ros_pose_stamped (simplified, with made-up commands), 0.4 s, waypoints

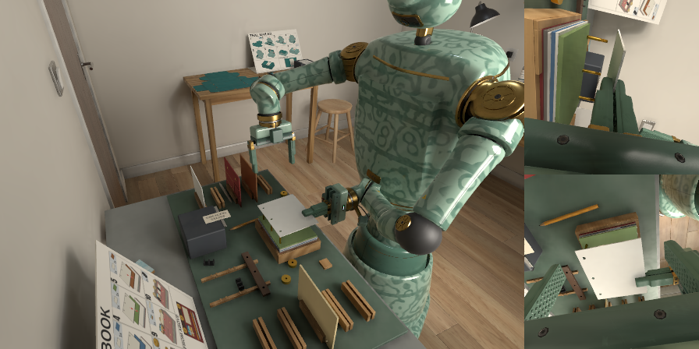R 441 -112 206, 0 17 -98, -100 0 0, 110. L 405 28 105, 100 0 -4, 4 -1 100, 1. Base. Camera 799 627 699, -33 -77 -54, -91 41 -2
right_pose: {position: {x: 0.4408, y: -0.1123, z: 0.2058}, orientation: {x: -0.704, y: 0.705, z: 0.061, w: 0.062}}
right_gripper: {position: 0.1098}
left_pose: {position: {x: 0.4051, y: 0.0276, z: 0.1051}, orientation: {x: 0.512, y: 0.508, z: 0.490, w: 0.489}}
left_gripper: {position: 0.0009}
base: {forward: 0.0000, left: 0.0000, turn_left: 0.000}

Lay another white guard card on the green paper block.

right_pose: {position: {x: 0.4411, y: -0.1163, z: 0.2050}, orientation: {x: -0.704, y: 0.705, z: 0.060, w: 0.061}}
left_pose: {position: {x: 0.4058, y: 0.0284, z: 0.1026}, orientation: {x: 0.512, y: 0.508, z: 0.490, w: 0.488}}
left_gripper: {position: 0.0000}
base: {forward: 0.0001, left: 0.0001, turn_left: 0.000}
